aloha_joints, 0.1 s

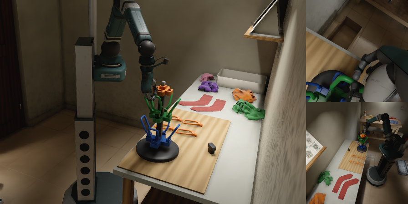R joints 71 27 99 44 60, 269 -491 1208, 44 32 -84, -49 -70 -52, 0, tips 18 34 107, 22 53 109, 6 45 63. Torso joints 848. Base. Camera 64 -1761 1727, 14 91 -39, 99 -13 7
[1.237, 0.468, 1.728, 0.769, 1.047, 0.00, 0.018, 0.034, 0.107, 0.022, 0.053, 0.109, 0.006, 0.045, 0.063, 0.848, 0.000, 0.000, 0.000]

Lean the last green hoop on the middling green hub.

[1.234, 0.454, 1.758, 0.762, 1.076, 0.00, 0.021, 0.038, 0.104, 0.020, 0.045, 0.104, 0.006, 0.045, 0.063, 0.848, 0.000, 0.000, 0.000]
